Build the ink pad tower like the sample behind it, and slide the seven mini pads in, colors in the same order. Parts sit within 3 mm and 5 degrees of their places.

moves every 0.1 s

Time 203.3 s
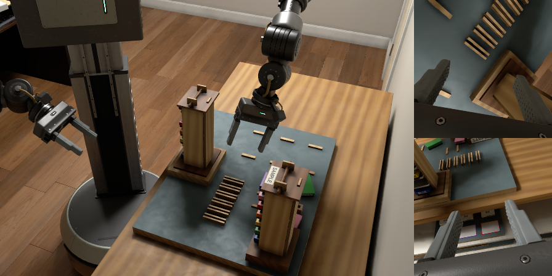C540 R420690468581548466462499408056e299651480 L527699476469592478407465488082e562611548

R446495474 L509507483508468506500
R453496475 L509508483508468506500
R462496479e470479516 L510508482508468506500e496503487
R475498485 L511508482508469506500e495503486
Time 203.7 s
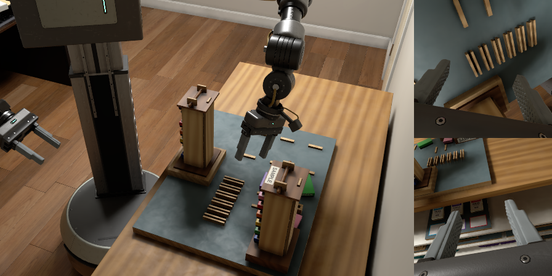C540 R400688458582547467462500407056e281642489 L531702469471592475427462444082e561613543

R485499490 L512509481508468507500e495504485
R493500495 L512510481508468507500
L512509480508468507500
L512509479507468507500
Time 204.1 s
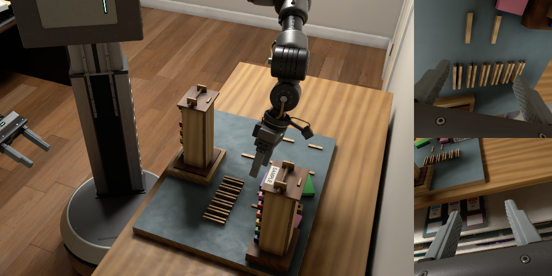C540 R396688455581548467462500407056e279640491 L536706461474593473464465413082e558616536

L513510479507468507500
L513511480507469506500
L513510479507469506500
L512510478507468507500
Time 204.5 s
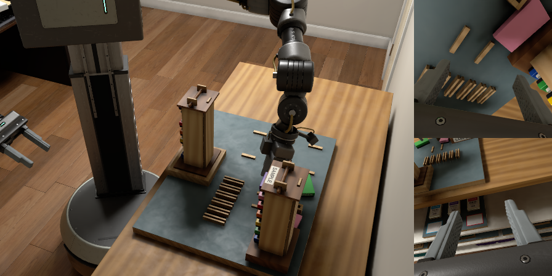C540 R396688456581548467462500407056e279640491 L541710452477593472510473404082e554620529

L512511479507468507500
L512512479507468507500
L512512479506468507500
L512512479506468507500
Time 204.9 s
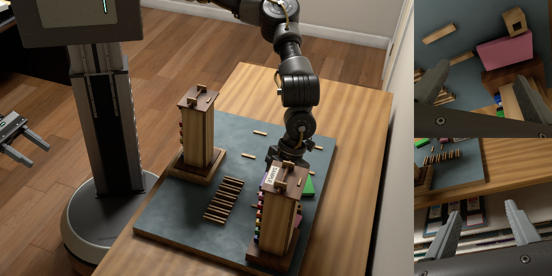C540 R396688456581548467462500407056e279640491 L546715443480594471554486417082e548626519

L511512481505469507500
L508510484504473506500
L506508487503478505500
L503505491502485503500
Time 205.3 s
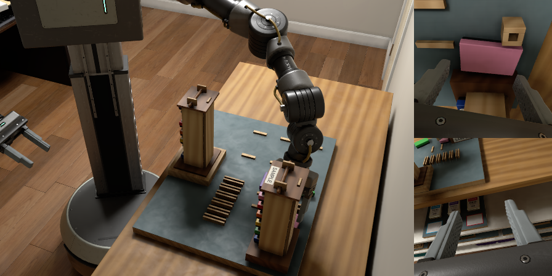C540 R396688455581548467462500407056e279640491 L550720436483594470583498445082e539632510

L502503495501491502500
L501501498501495501500
hold
hold
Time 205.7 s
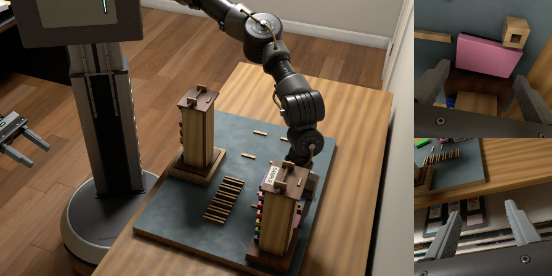C540 R396688456581548467462500407056e279640491 L550721435484594470588500453082e537633508

L501505500
L501510500
L500513500
L500512500
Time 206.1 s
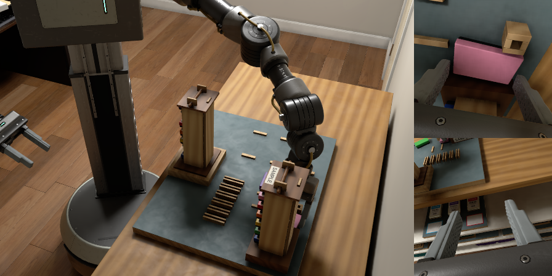C540 R396688456581548467462500407056e279640491 L550724435484594470588500452082e534635507

L500507500500500499500
L500503500500500499488
hold
L500500501
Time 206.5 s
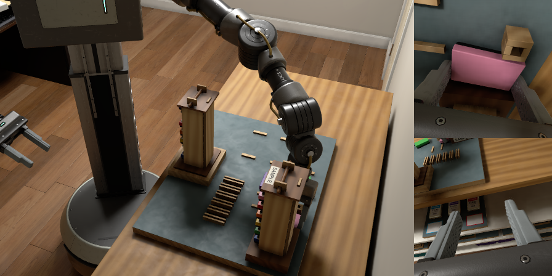C540 R396688456581548467462500407056e279640491 L551726434484594470588500452075e533637506

hold
L500499500
L500494500500500500493
L499488500500500500504
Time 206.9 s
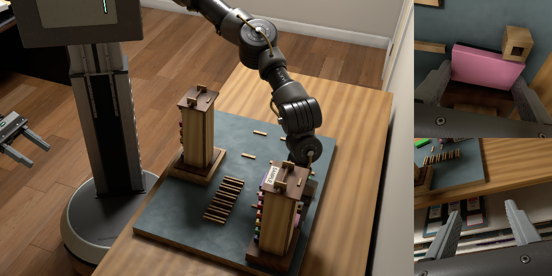C540 R396688455581548467462500407056e279640491 L550725435484594471588500452075e534636507

L497480502501501501500
L492473506502501502500e515480509
L477472512505502504500e517476511
L462475519508503506500e514481511
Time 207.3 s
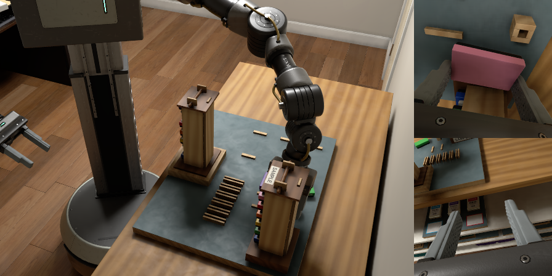C540 R396688455581548467462500407056e279640491 L546716437481595474587504451075e540628511

L448482519509502506500e509489507
L440488515508501505500
L436496509
L436501503503500502500
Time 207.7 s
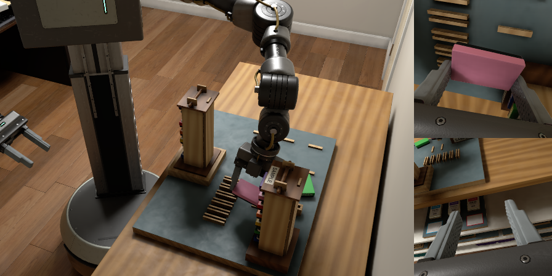C540 R396688456581548467462500407056e279640491 L523710443476596484586514450075e543626513

L437505498501498501500
L438508494498497499500
L440511490496496498500
L441514487495495497500e477513482
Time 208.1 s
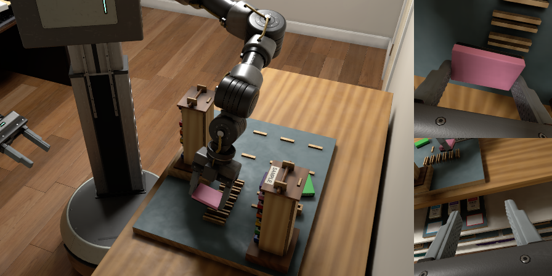C540 R396688455581548467462500407056e279640491 L497714441477596481588512454075e537632508

L443516484494495496500
L447517485493495496500
L454517488494495496500
L464514491495496497500
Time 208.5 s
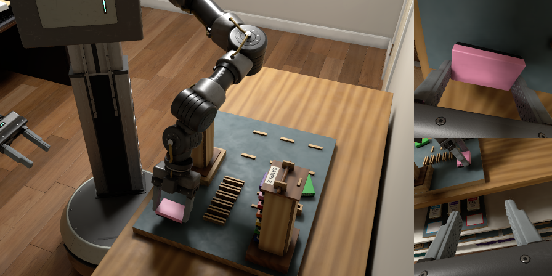C540 R396688455581548467462500407056e279640491 L475721435484595472591503460075e524638499

L476511496497498498500
L485508500498499499500
L494504501
hold
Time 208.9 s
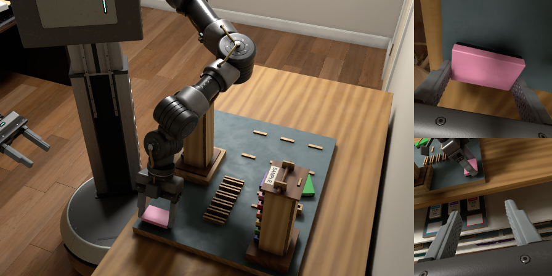C540 R396688456581548467462500407056e279640491 L468724434487594468592500462075e519642497

L500499500
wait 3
L500500500
L499500499
hold
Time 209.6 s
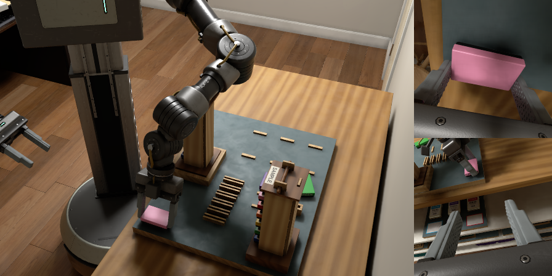C540 R396688456581548467462500407056e279640491 L467724434487594468592500462075e519642497

hold
L500501500
L500503500
L500505501
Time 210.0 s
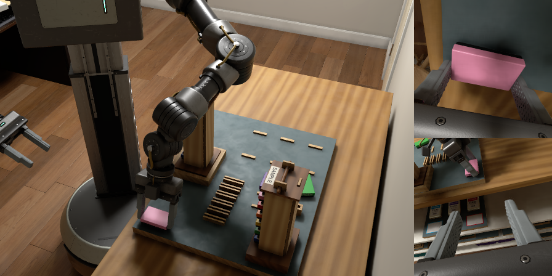C540 R396688456581548467462500407056e279640491 L467725434487594468592500462075e518642497

L501506501
hold
L500501500
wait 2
L500501500500500500510
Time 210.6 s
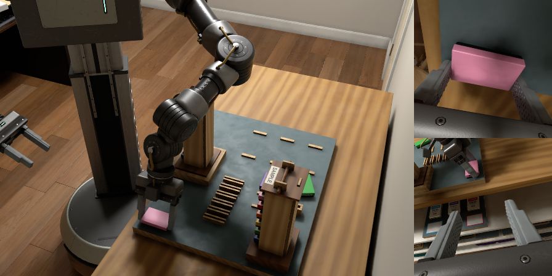C540 R396688456581548467462500407056e279640491 L467726434487594468592500462075e518643497

hold
hold
hold
R503501499500500500504 L500497501
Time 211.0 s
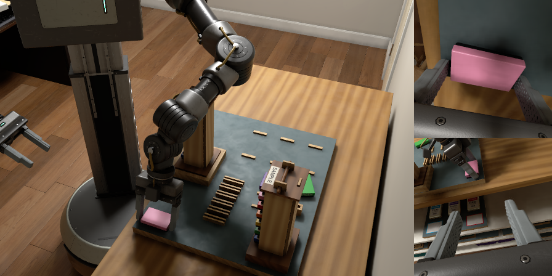C540 R396688455581548467462500407056e279640491 L467726434487594469592500462085e518643497

R507503498 L501491502
R516507497 L505485502499500500500
R527512495 L511481500498501500500e512487503
R539518492 L522477498497503500500e520483508
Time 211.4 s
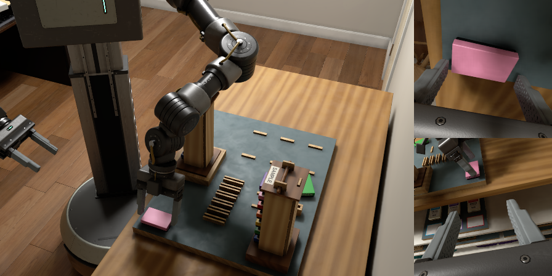C540 R402691454581548467463500407060e284644487 L469721434487594467592499461085e521640498

R548523489500501500500 L536475496496505500500e529481515
R553526487 L547473498494506500500
R556526486 L554471504493508500500
R556526484 L555471513492510501500
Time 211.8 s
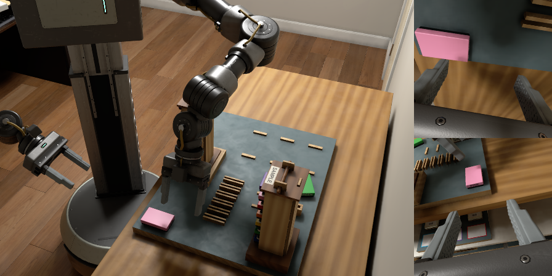C540 R424701449581548467462500407060e305654478 L487710434484591461588495454085e536632507

R555526484 L553475522492511501500
R555527484e560516491 L549479531492512501500
R555526485 L546484540493513501500
R550523488 L541489547494513501500
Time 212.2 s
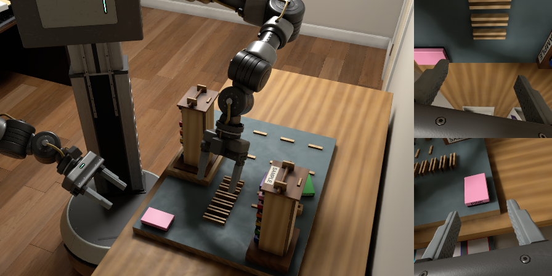C540 R447712442581547467462500407060e330661475 L508701446476586455579491440085e554628530

R543520493 L536492552494513500500
R532514496 L531494557495513498500
R520509498 L527495560497513496500
R510505499 L523495562498513495500
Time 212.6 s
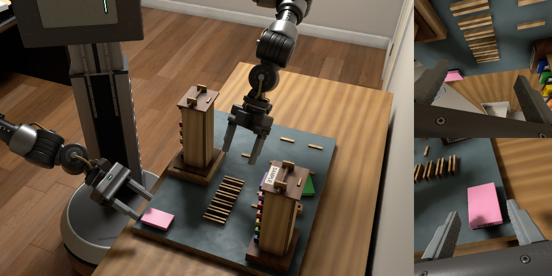C540 R461719440581548467462500408060e346665476 L522698469469583454566484427085e564623557

R503502499 L520495563499513494500
L519495565501514492500
L517495565504515491500
L515494566506516489500
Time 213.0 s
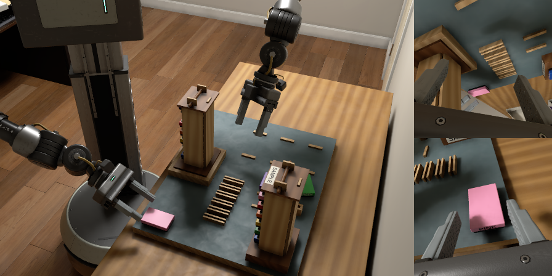C540 R462719440581548466462500408060e347666476 L531696496470587461548478415085e566616581

L514492565508517487500
L513492559509517486500e496492530
L512492550509516487500
L510494536508512490500
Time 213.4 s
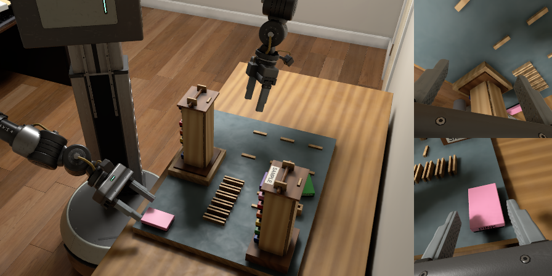C540 R462719440581548466462500408060e347666476 L536692521480595476523481404085e564611595

L507496523507508493500
L504498511504504496500
L502499504502502498500
hold
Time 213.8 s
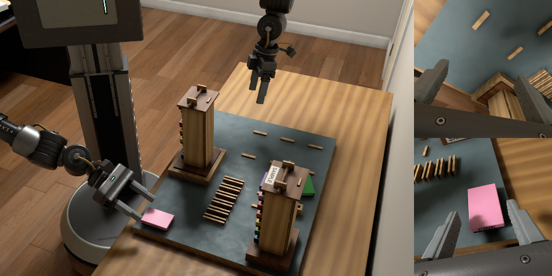C540 R462719439581548466462500408060e347666476 L538691528485597484514486402085e564610596

hold
hold
hold
L499500499
R500500500
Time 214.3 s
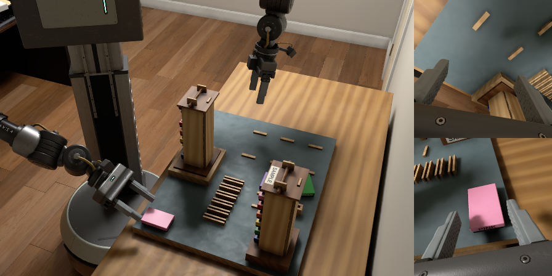C540 R462719439581548466462500408060e347666476 L538691527485598484514486402085e564610596

hold
hold
R499506500
R499512500
R499515501
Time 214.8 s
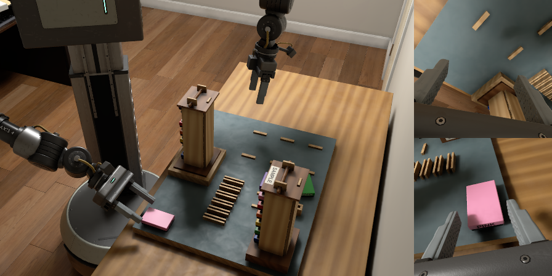C540 R462722439581548466462500408060e348667477 L538691527485598484514486402085e564610596

R500514501
R499509500
R499503500500500500482
hold
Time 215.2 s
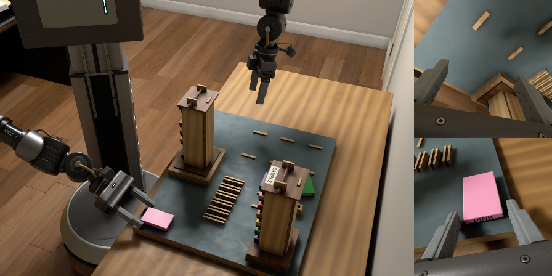C540 R462725439581548466462500408060e349669478 L538691527485598484514486402085e564610596

R500500500
hold
hold
hold
R500499500500500500493
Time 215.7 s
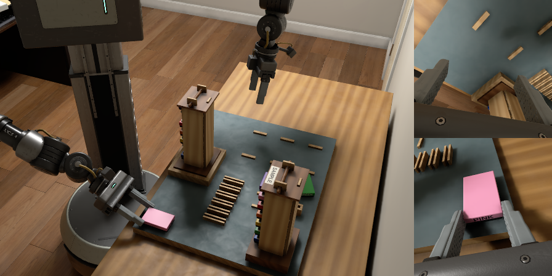C540 R462725439581548466462500408047e349669478 L538691527485598484514486402085e564610596

R500494500500500500504
R500487501
R500478504
R502470510
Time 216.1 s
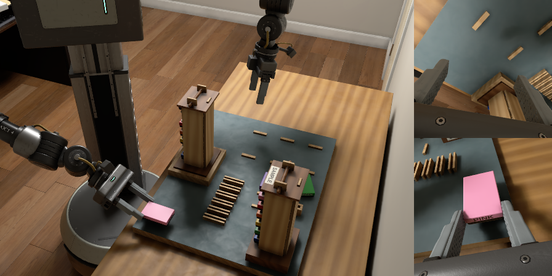C540 R462719441581548466462500408047e347667477 L538691527485598484514486402085e564610596

R504464523501499499500
R504461538502499499500
R500463549
R496463553501500499500
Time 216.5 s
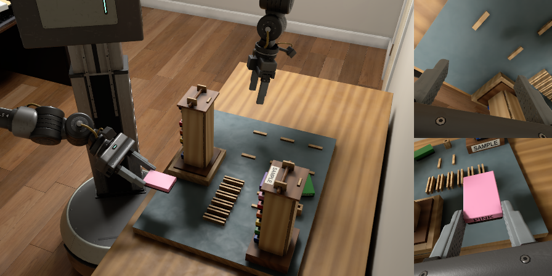C540 R463703457582548468462502407047e342663474 L538691527485598484514486402085e564610596

R491465554501500499500
R488467556
R487468556
R490470555499500501500
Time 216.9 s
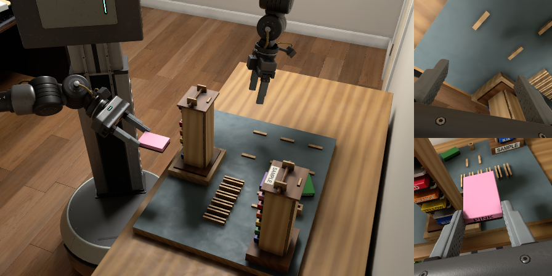C540 R458689480582547468462502408047e339663474 L538691527485598484514486402085e564610596

R498473553
R508479547499500501500 L500500500
R520485539
R527491528
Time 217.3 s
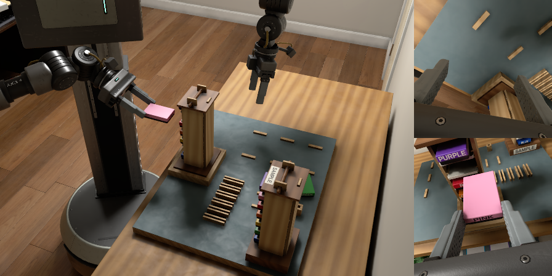C540 R463681498581548467462500407047e352661474 L538691527485598484514486402085e564611595

R524496517
R517498510
R508499505
hold
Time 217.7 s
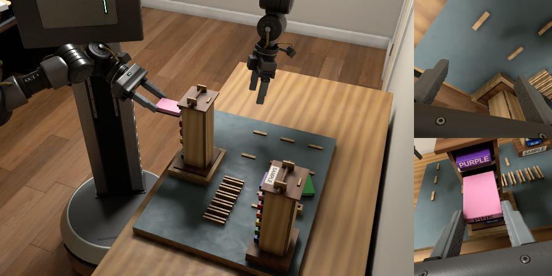C540 R469680502581548467462500407047e363661476 L538691527485598484514486402085e564611595

hold
R500500500499500500500
R500500500
hold
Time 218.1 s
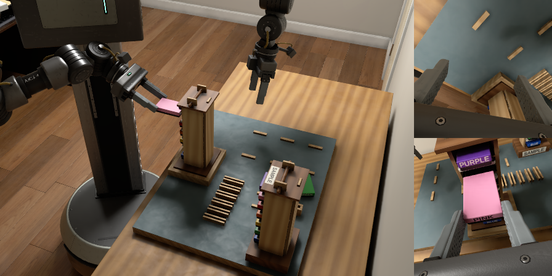C540 R469680502581548466462500407047e363661476 L538691527485598484514486402085e564611595

hold
R502500498
R505499496
R508499496
R510499496
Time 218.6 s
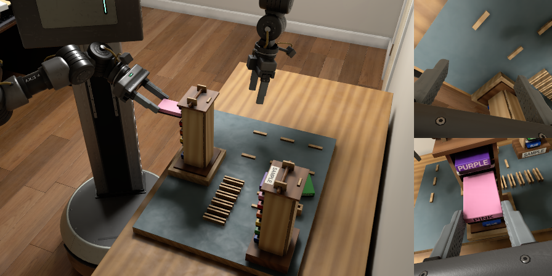C540 R471680500581548466462500408047e364661476 L538691527485598484514486402085e564611595

R514500494
R518499492
R523499490
R527499489
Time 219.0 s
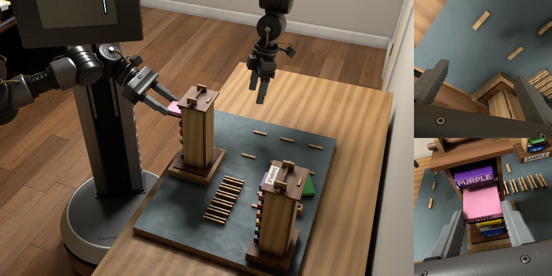C540 R478680497581548466462500407047e369658476 L538691527485598484514486402085e564611595

R523500491
R516500493
R507501496
hold
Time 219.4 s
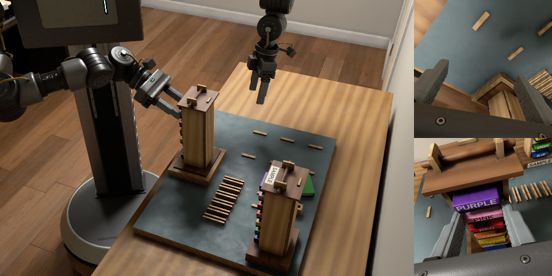C540 R486681494581548466462500407047e374656477 L538691527485598484514486402085e564611595

R499501501
hold
R500500500
hold
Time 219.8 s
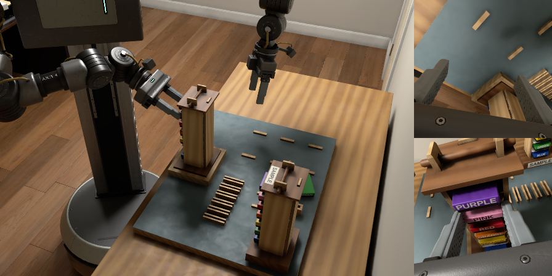C540 R486681494581548466462500407047e374656477 L538691527485598484514486402085e564611595

hold
R499500500500500500510
R499500500500500500509
hold
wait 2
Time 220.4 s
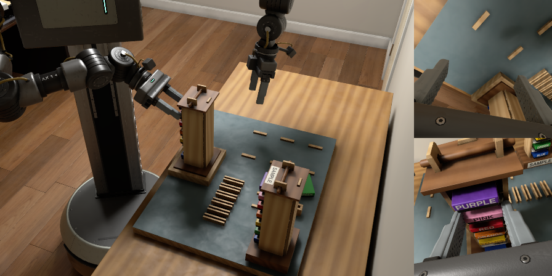C540 R486681494581548466462500407053e373656477 L538691527485598484514486402085e564611595

hold
R497499501 L500501498500501499473
R493497503 L502502495500504499500
R485495504 L506506488499509498500
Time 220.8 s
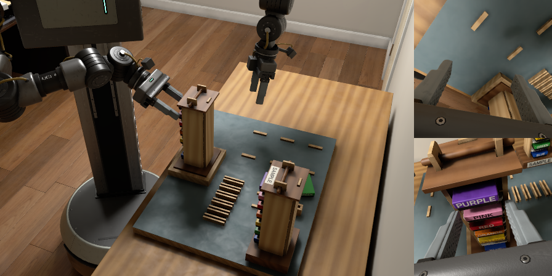C540 R484680495581548466462499407056e373657476 L538692526485598484511486402070e564611594

R475494504 L511510480499514497500
R465497497 L517515471498519496500
R455501486e453504491 L523518462498524495500
R448505476501500500500 L526521457497527495500
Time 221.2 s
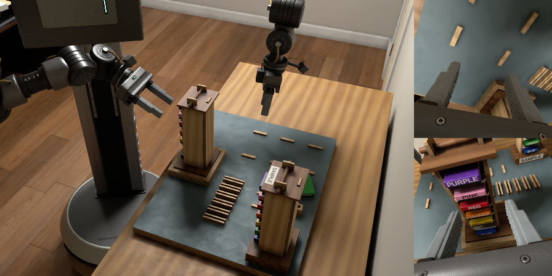C540 R471679493581548466462500408056e360658474 L545698515486598486484484403058e566614582

R445508471 L525520455497528495500
R444509470 L524520456498528494500
R444509470 L523518456498529494500e496512450
R444508470 L522517458499530493500
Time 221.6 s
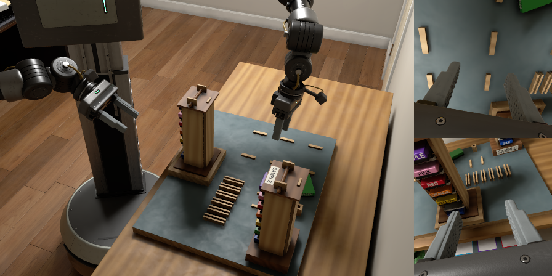C540 R447683481581548467462500407056e331659473 L555706497487598489445483418058e565621563

R444507471 L520515459499529493500
R442506471 L518516461500530493500
R442506472e434485521 L517516463501530492500
R443505473e439481523 L514515466502530492500
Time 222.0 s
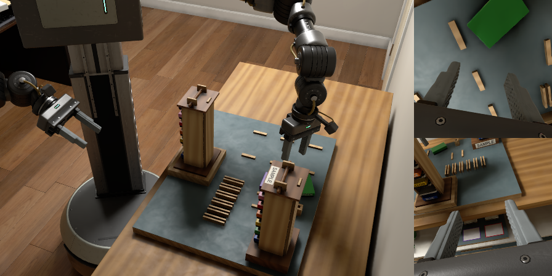C540 R423685469581548467462501407056e302655480 L563713481492599493415490448058e560624542

R443505473499500500500e444480526 L513515468502531493500
R448504475 L511514472502529494500
R456504478 L509514479502525495500
R468502483 L507511486502519497500
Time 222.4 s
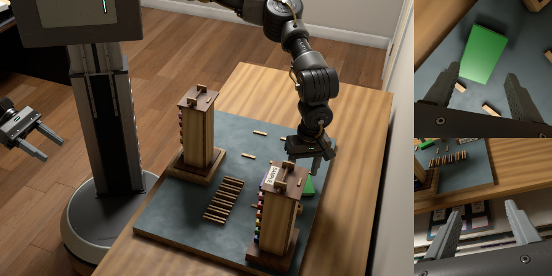C540 R402687459581548467462500407056e282647490 L567719469499600499401498487058e550627523

R479502488 L505508492501512498500
R490501493 L503504496500506499500
L501502499500503499500
R500500500
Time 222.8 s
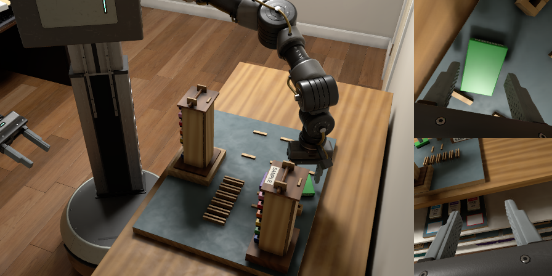C540 R396688456581548467462500407056e278645493 L569722467500600500400500499058e547628519

R500500500
hold
L500501500
L501505501
L501510501
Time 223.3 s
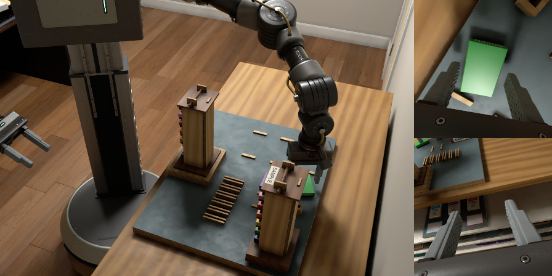C540 R396688455581548467462500407056e278645493 L569722467501600500400501499058e547629519

L501513501
L500513500
L500508500
L500503500499500500484
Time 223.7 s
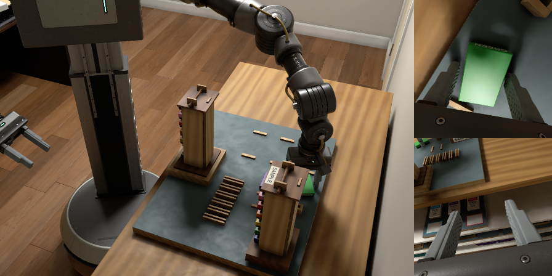C540 R396688455581548467462500407056e278645493 L569727467500600500400500499058e545632517

hold
hold
hold
hold
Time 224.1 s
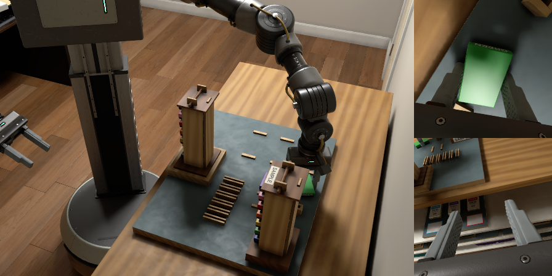C540 R396688456581548467462500407056e278645493 L569727467500600499400500499047e545632518

hold
L500499500500500500493
L500494501500500500504
L499488500
L495481499500498501500
